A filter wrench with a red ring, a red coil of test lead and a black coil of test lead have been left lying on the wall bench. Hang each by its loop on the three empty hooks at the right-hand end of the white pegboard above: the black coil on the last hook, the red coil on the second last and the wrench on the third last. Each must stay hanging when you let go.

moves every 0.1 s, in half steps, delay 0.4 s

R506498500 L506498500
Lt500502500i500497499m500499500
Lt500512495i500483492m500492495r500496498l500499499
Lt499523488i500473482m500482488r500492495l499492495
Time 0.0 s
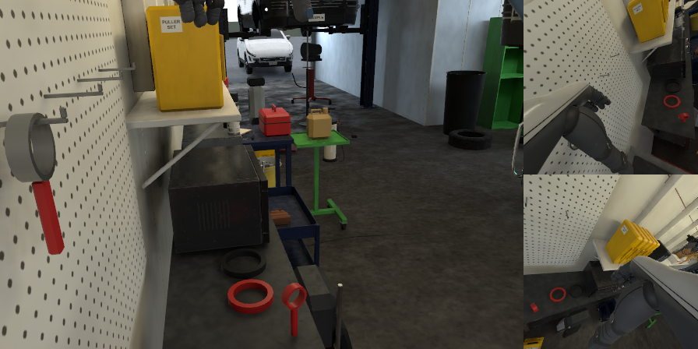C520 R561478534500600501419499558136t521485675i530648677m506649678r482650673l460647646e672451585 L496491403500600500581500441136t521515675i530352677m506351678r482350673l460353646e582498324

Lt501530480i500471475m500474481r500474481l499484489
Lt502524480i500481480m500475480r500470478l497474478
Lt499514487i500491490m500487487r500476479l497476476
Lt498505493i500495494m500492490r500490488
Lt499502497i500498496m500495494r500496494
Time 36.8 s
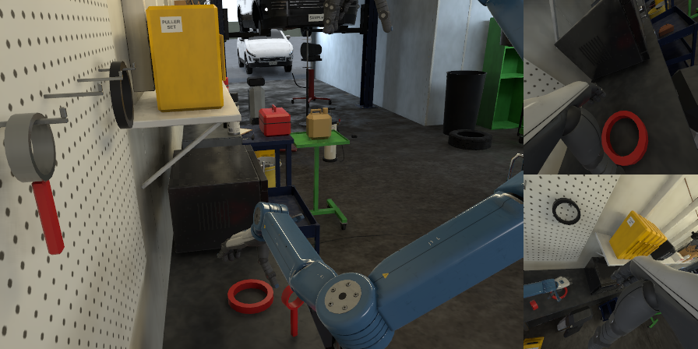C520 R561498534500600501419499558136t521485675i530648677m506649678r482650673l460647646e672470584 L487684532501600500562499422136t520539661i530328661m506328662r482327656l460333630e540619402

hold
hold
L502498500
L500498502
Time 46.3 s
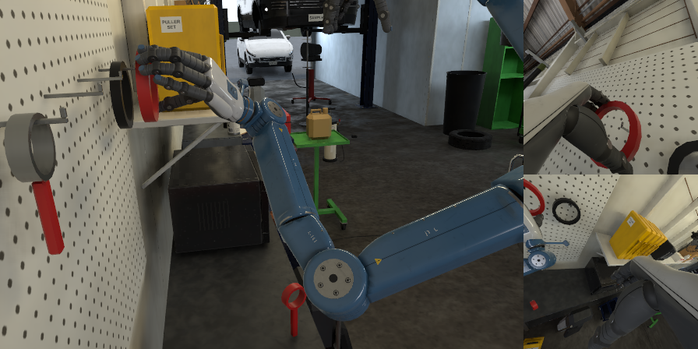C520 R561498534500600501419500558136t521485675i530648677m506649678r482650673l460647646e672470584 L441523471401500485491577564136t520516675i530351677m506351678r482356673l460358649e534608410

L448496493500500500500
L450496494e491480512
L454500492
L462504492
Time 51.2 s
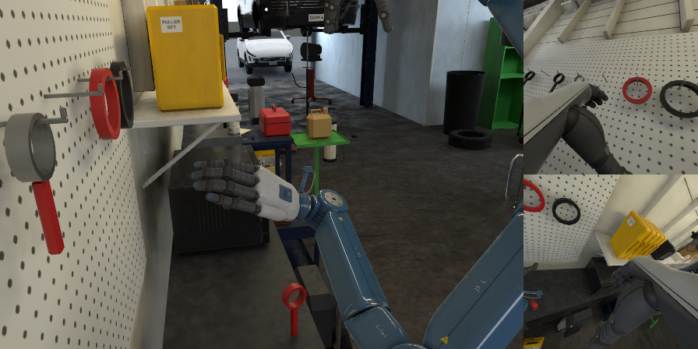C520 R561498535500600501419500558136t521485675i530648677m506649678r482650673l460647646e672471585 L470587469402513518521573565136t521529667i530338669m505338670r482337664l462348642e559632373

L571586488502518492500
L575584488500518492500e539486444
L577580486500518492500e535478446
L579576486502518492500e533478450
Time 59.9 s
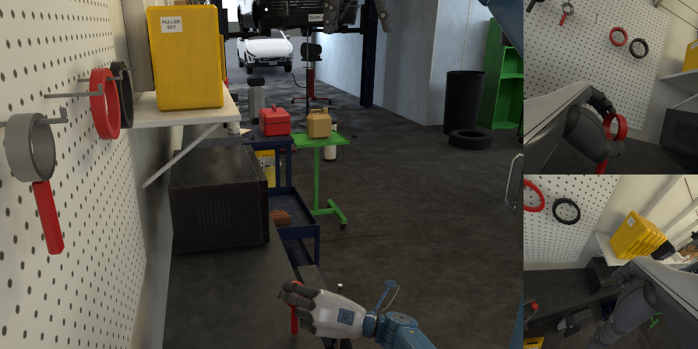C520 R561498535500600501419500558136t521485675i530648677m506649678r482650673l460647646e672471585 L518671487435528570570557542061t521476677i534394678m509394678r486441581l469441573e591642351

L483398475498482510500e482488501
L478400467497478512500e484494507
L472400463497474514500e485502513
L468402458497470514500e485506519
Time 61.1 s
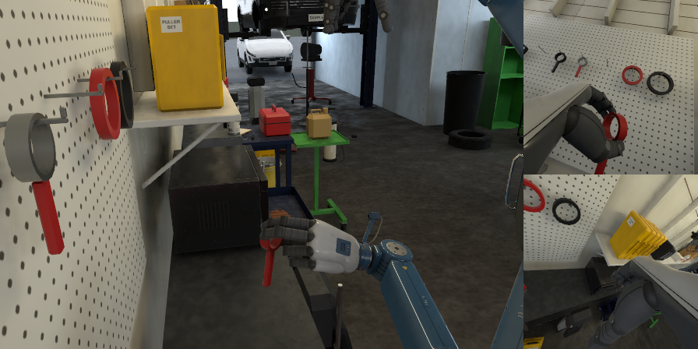C520 R561498534500600501419499558136t521485675i530648677m506649678r482650673l460647646e672471585 L503614468410519539541569560061t521476677i534394678m509394678r486439580l469441573e580635351

L464398456504472504500e469512555
L462400456504472502500e477524565
L464400456504472502500e480532579
L464398454506474500500e472524585
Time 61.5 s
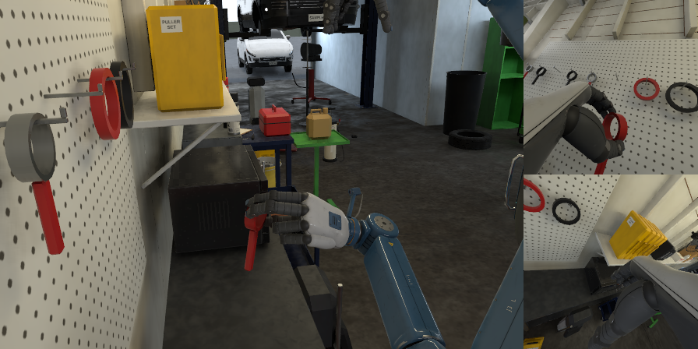C520 R561498535500600501419500558136t521485675i530648677m506649678r482650673l460647646e672471584 L494594458403514519524571566061t521476677i534394678m509394678r486439580l469441573e573634357

L464398454508474498500e467522596
L462396452510474497500e457510602
L462398454510476497500e447490599
L462396454510476495500e447484607
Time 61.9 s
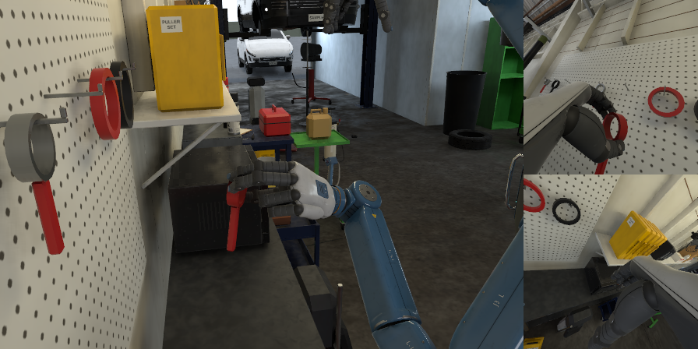C520 R561498534500600501419499558136t521485675i530648677m506649678r482650673l460647646e672471585 L484572446401514498509569571061t522476677i534394678m509394678r485439580l469441572e566639373

L460398454510478495500e443466601
L458400458510480497500e438446579
L454406462508482496500e435432555
L448410463506484496500e442428545
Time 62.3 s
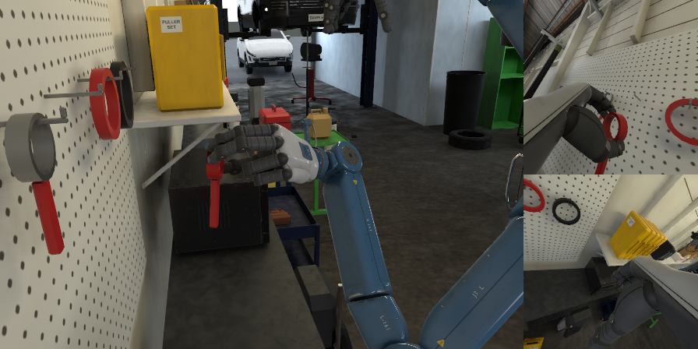C520 R561498535500600501419499558136t521485675i530648677m506649678r482650673l460647646e672471585 L476554436403519485500565576061t522476677i534394678m509394678r485439580l469441572e559639388

L439416469504488498500e450430536
L435424475502492500500e458436530
L439438481502494502500e467446522
L450454490
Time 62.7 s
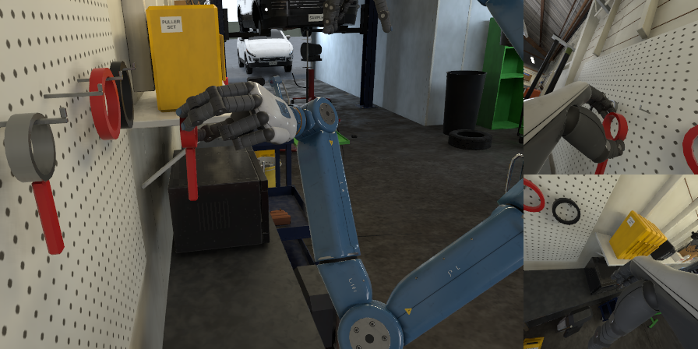C520 R561498535500600501419499558136t521485675i530648677m506649678r482650673l460647646e672471584 L465533426408527471492559580061t522476677i534394678m509394678r485439580l469441572e543625407

L468470496
hold
hold
hold
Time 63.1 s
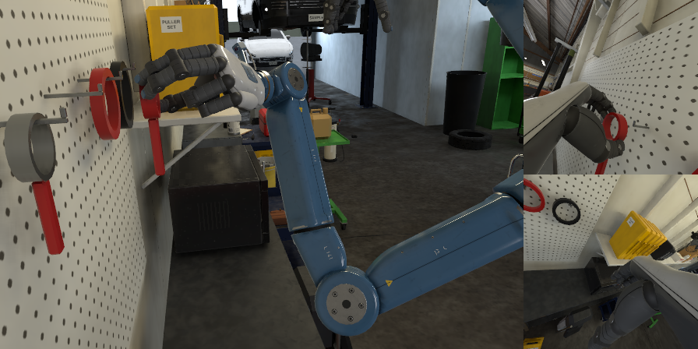C520 R561498534500600501419499558136t521484675i530648677m506649678r482650673l460647646e672470584 L452520420411529466487557581061t522476677i534394678m509394678r485439580l469441572e536613412

L506494500
hold
hold
hold
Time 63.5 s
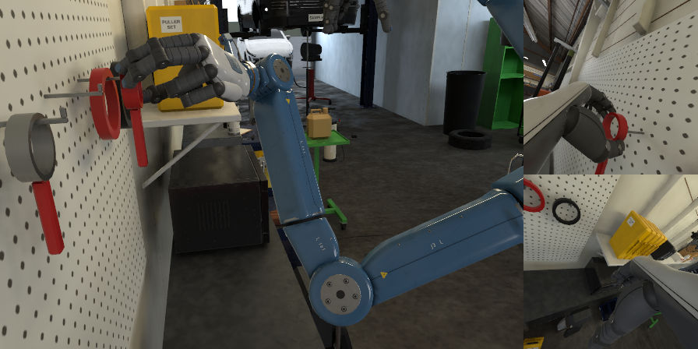C520 R561498535500600501419500558136t521485675i530648677m506649678r482650673l460647646e672470585 L448518420410528466487557581061t522476677i534394678m509394678r485439580l469441572e535612412

L504494502
hold
hold
hold
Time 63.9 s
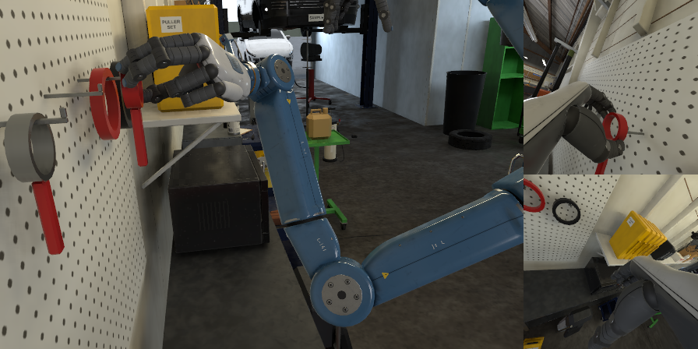C520 R561498534500600501419499558136t521485675i530648677m506649678r482650673l460647646e672470585 L448517420410528466487557581061t522476677i534394678m509394678r485439580l469441572e535612412

L488498495
L466502492502502500500
L452502492
L450500492
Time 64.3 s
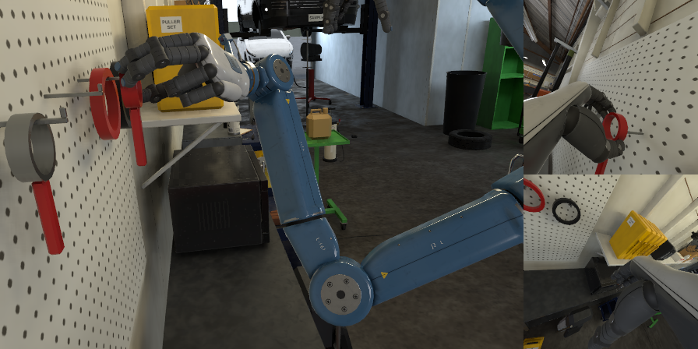C520 R561498535500600501419500558136t521485675i530648677m506649678r482650673l460647646e672470585 L448517420410528466487557581061t522476677i534394678m509394678r485439580l469441572e535612412

L450496494e492482504
L452496494502500502500e490480503
L456498494
L460504494
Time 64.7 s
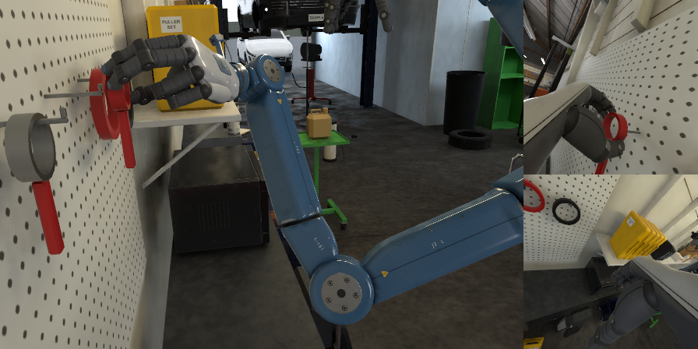C520 R561498534500600501419499558136t521485675i530648677m506649678r482650673l460647646e672470585 L442518418410528467488556582061t522476677i534394678m509394678r485439580l469441572e535611412

L476512497
L492522500
L502526500
L504522500
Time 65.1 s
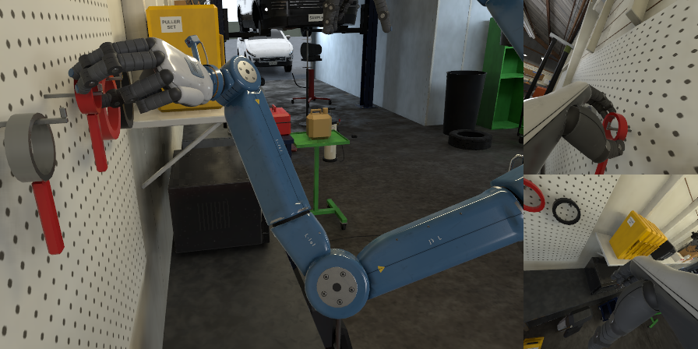C520 R561498534500600501419500558136t521485675i530648677m506649678r482650673l460647646e672471585 L430519417410528467487556582061t522476677i534394678m509394678r485439580l469441572e533607412

L506512500
hold
hold
hold
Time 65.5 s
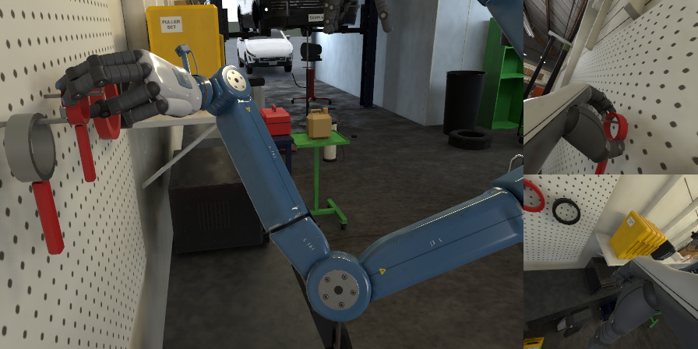C520 R561498535500600501419499558136t521485675i530648677m506649678r482650673l460647646e673471585 L426524416410528467488556582061t522476677i534394678m509394678r485439580l469441572e534610412

hold
hold
L508496500
hold
hold
